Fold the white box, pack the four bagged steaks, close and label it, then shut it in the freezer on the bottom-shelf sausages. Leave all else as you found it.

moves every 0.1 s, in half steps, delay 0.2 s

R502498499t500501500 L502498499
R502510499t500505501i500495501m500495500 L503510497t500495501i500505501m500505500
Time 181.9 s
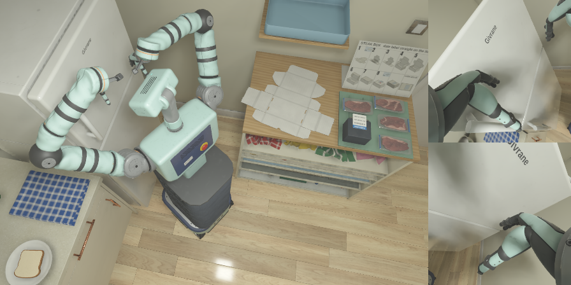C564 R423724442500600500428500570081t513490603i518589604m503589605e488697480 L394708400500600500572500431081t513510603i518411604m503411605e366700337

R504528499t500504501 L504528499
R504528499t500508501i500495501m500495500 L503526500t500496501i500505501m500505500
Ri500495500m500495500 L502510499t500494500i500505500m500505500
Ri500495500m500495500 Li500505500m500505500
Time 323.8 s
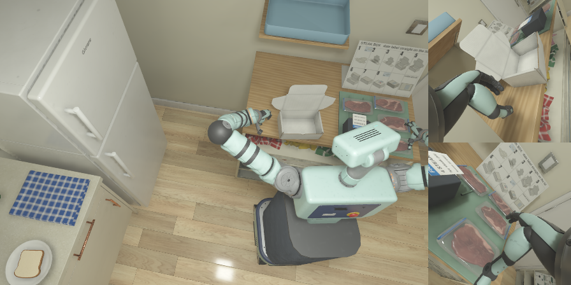C564 R742818408500600500521500598081t513471591i518608591m503607594e746725331 L563810431513598511426517436035t513485604i518437605m503437605e504725368

R496574501i500496503m500497502
R496566501
R497552500t500501501i500498502
R497534497t500499500i501500500
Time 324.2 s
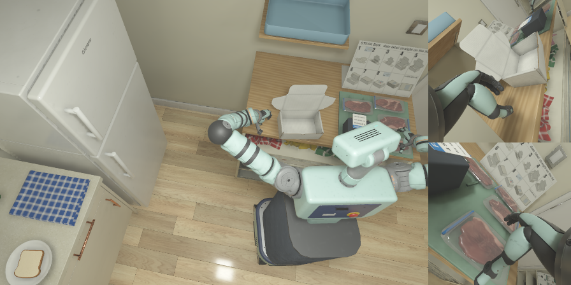C564 R742834409501600501522499597081t513475594i518603595m503603597e752736337 L563810431513598511425517436035t513485604i518437605m503437605e504725368

R499518496t500505503i500496502m500497501
R499508496t500501501i500499500m500501500
Rt500505503i500496503m500498501
Rt500499499i500502499m500501500
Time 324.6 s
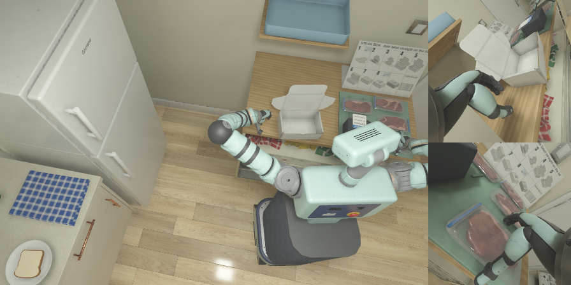C564 R742839409501600501522498597081t513477596i518600597m503601597e753740340 L563810431513598511426517436035t513485604i518437605m503437605e504725368

R499496498m500501500
Rt500500501i500499501m500499501
Rt500504503i500496503m500496503
Ri500496503
Rt500505502i500495503m500495503
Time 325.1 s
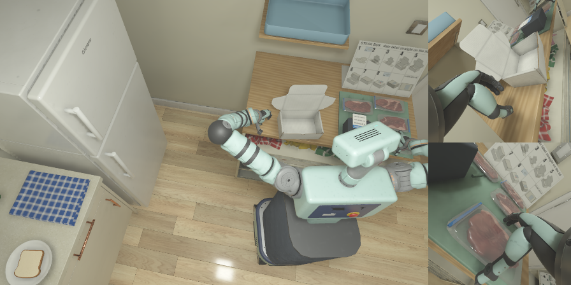C564 R741839409501600501522498597081t513478597i518601597m503602598e753740340 L563810431513598511426517436035t513485604i518437605m503437605e504725368

Ri500495503m500495503
Rt500502501i500495503m500495503
Rt500501501i500495503m500496503
Rt500501501i500500499m500495503
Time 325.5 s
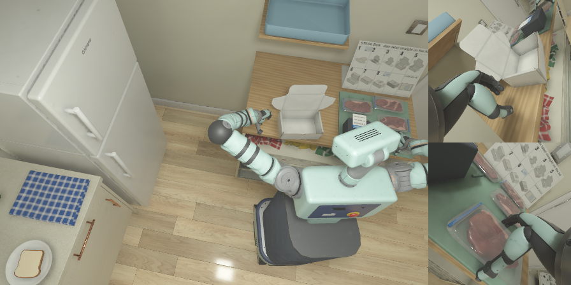C564 R742839409501600501522498597081t513483599i518596601m503596602e753740340 L563810431513598511425517436035t513485604i518437605m503437605e504725368

Rt500502501i500501499m500501499
Rt500503502m500502499
Rt500504502
Rt500505503
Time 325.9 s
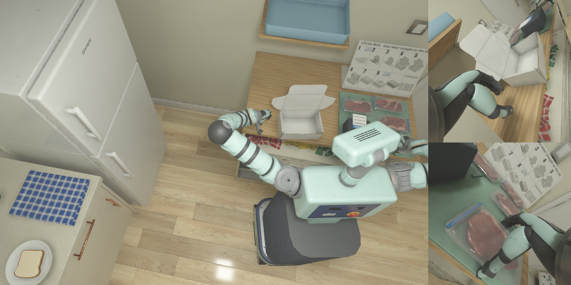C564 R742839409501600501522498597081t513485601i518595601m503593603e753740340 L563810431513598511425517436035t513485604i518437605m503437605e504725368

Rt500506503i500501500
Rt500502500i499500500m500499500
Rt500507502i500496502m500496501
Rt500516503i500490503m500493501
